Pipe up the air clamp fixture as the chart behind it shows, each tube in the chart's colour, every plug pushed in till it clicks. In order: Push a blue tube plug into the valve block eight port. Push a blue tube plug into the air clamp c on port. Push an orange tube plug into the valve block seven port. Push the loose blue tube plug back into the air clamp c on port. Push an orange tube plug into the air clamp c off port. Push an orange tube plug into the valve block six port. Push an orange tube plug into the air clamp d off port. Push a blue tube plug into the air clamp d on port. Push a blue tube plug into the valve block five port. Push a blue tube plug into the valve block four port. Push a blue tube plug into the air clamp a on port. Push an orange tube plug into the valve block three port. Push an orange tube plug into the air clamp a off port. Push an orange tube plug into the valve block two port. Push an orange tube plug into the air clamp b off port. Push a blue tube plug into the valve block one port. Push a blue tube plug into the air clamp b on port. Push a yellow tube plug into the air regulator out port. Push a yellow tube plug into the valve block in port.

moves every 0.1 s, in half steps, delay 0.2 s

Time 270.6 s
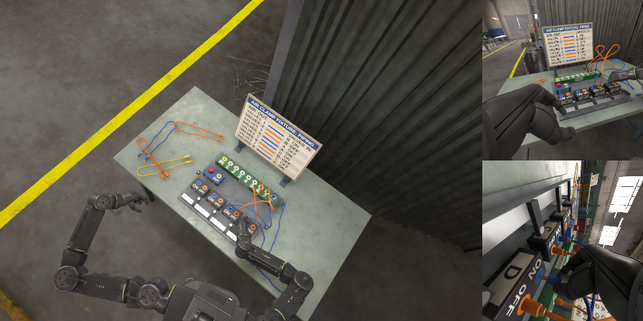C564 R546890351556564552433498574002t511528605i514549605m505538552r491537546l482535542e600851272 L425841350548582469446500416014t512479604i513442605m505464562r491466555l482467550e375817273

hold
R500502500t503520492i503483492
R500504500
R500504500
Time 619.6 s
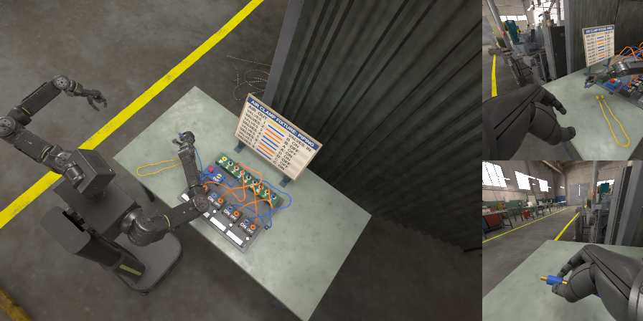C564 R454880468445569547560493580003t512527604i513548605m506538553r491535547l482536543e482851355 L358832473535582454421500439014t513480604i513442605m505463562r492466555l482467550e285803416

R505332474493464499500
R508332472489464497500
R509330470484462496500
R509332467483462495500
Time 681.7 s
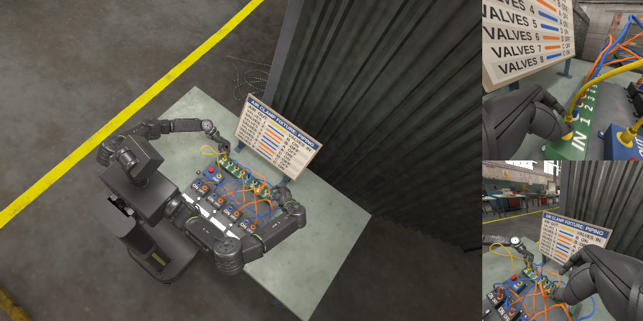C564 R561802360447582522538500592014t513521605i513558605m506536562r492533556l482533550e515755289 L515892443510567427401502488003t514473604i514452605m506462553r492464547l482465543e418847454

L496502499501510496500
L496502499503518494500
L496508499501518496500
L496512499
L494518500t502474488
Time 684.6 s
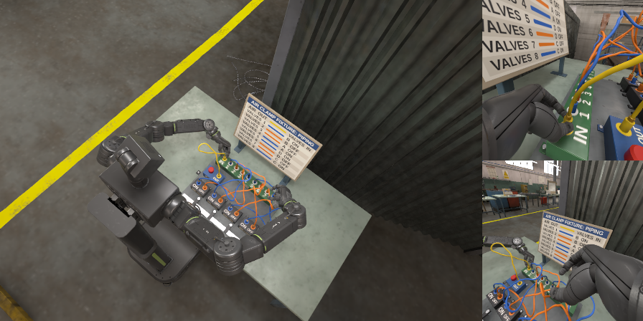C564 R562802360447582522538500592014t513521605i513558605m506536562r492533556l482533550e515755289 L515895443505567426400504497003t513473604i514451605m506462553r492464547l482465543e423847451

L484468534t500502500i500498500
L457454553t500504500i500496500m500500501r500500501l500500501e462476533
L425440572501498499500t500502500m500501504r500502503l500500502e427474552
L394436578501492501500t499507500i499492500m500501503r500501502l500501502e389472560
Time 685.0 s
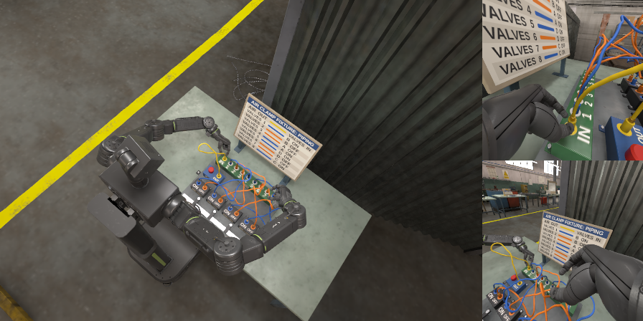C564 R562802360447582522538500592014t513521605i513558605m506536562r492533556l482533550e515755289 L514893446505567426400504497005t513474604i513450605m506462553r492464547l482465543e422846452

L376434577503488503500t499511500i499487500m500501506r500501505l501502504
L364438572503484506500t500516500i500483500m500500504l500501503
L361438566506482506500t500517500i500484500m500500505r500500502l500500503
L358440561506482506500i500489500r500500502l500500502
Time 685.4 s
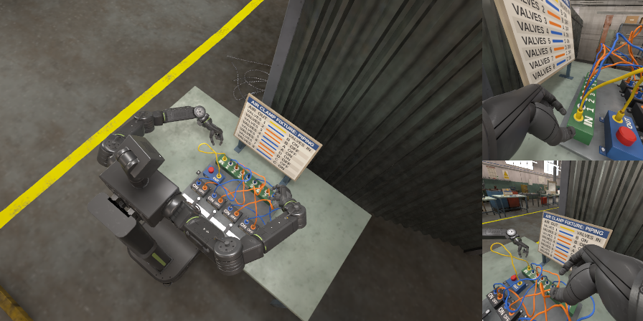C564 R562803360447582522538500592014t513521605i513558605m506536562r492533556l482533550e515755289 L503884457507568427400504494013t513479604i513443605m506463556r492465550l482466545e406841461

L357440556506482506500t500506500
L355440552504484504500e366450501
L357440548504486504500r500500501l500500501e371442493
L368444542504488501500
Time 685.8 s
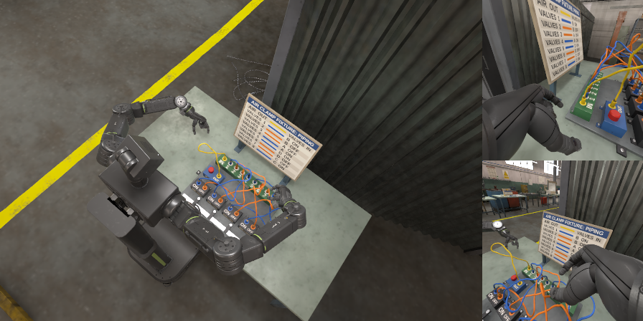C564 R561802360447582522538500592014t513521605i513558605m506536562r492533556l482533550e516755289 L481874469513571431401502484040t513497604i512424605m506464561r492465553l482467549e382835466

L386452535504490501500r500501501
L410462527
L434472520501496501500
L461484512
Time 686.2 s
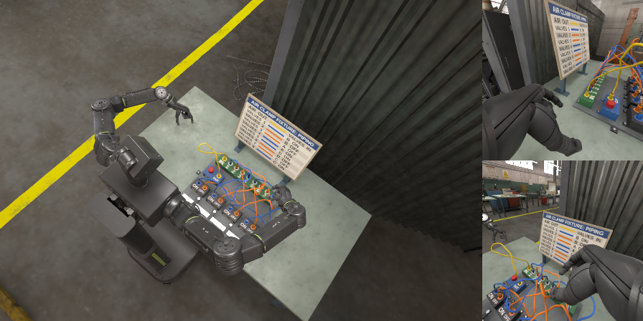C564 R561802360447582522538500592014t513521605i513558605m506536562r492533556l482533550e516755289 L456863478518574435403501474042t513498604i512424605m506464562r492466555l482467550e362826464

L480492506m500500501
hold
hold
hold
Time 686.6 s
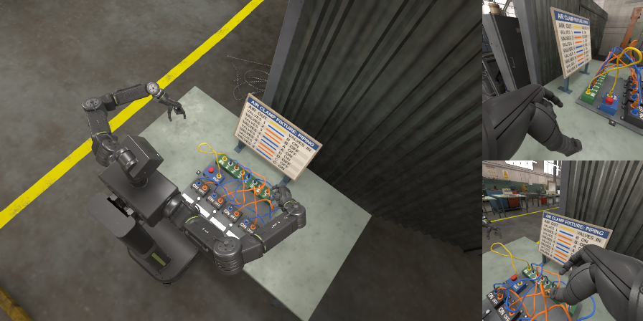C564 R561802360447582522538500592014t513521605i513558605m506536562r492533556l482533550e516755289 L448860480519575436404501472042t513498604i512424605m506464562r492466555l482467550e356823462

hold
hold
hold
L500500497
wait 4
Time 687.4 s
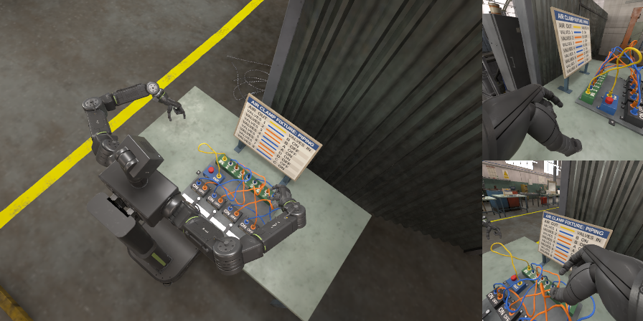C564 R561802360447582522538500592014t513521605i513558605m506536562r492533556l482533550e516755289 L448860480519575436404500473042t513498604i512424605m506464563r492466555l482467550e356823462

hold
hold
hold
hold
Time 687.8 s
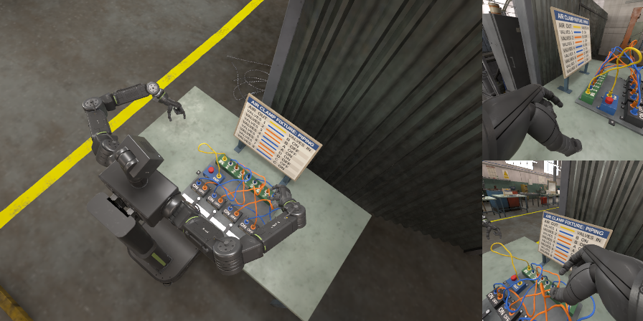C564 R561802360447582522538500592014t513521605i513558605m506536562r492533556l482533550e516755289 L448860480519575436404500473042t513498604i512424605m506464563r492466555l482467550e356823462

hold
hold
hold
hold
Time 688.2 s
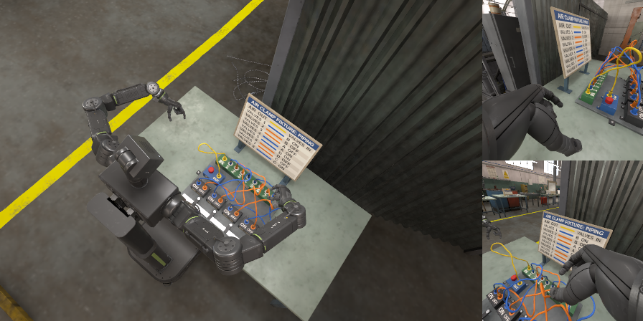C564 R561802360447582522538500592014t513521605i513558605m506536562r492533556l482533550e516755289 L448860480519575436404500473042t513498604i512424605m506464563r492466555l482467550e356823462

done
